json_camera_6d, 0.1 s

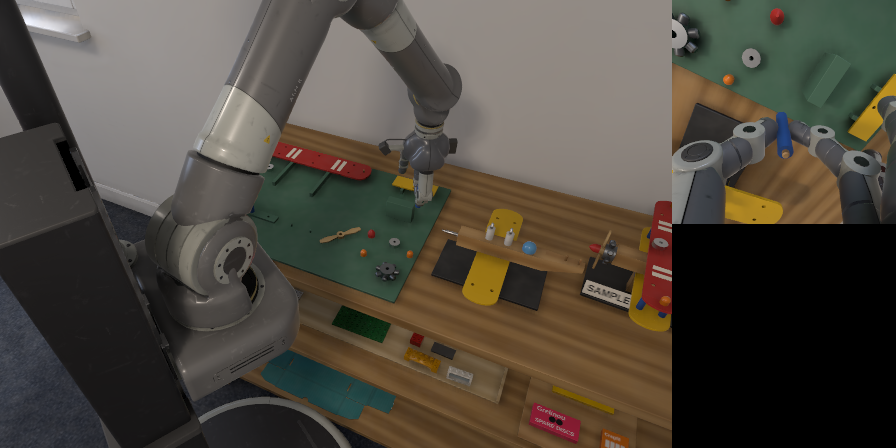R 197 -73 1172, 2 69 72, 0 -72 69, 7, tips 0 -17 175, 30 96 176, 0 13 178, -30 94 176. Base. Camera 1636, -2 -74 -67
{"arm": {"position": [0.197, -0.073, 1.172], "rotation": [-1.000, 0.014, 0.009, -0.004, -0.719, 0.695], "gripper": 0.007, "thumb": [0.000, -0.017, 0.175], "index": [0.030, 0.096, 0.176], "middle": [0.000, 0.013, 0.178], "ring": [-0.030, 0.094, 0.176]}, "base": [0.000, 0.000, 0.000]}

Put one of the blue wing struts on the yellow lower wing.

{"arm": {"position": [0.248, -0.070, 1.162], "rotation": [-0.998, -0.014, 0.054, 0.048, -0.719, 0.693], "gripper": 0.000, "thumb": [0.000, -0.007, 0.171], "index": [0.030, 0.096, 0.176], "middle": [0.000, -0.004, 0.170], "ring": [-0.030, 0.094, 0.176]}, "base": [0.000, 0.000, 0.000]}
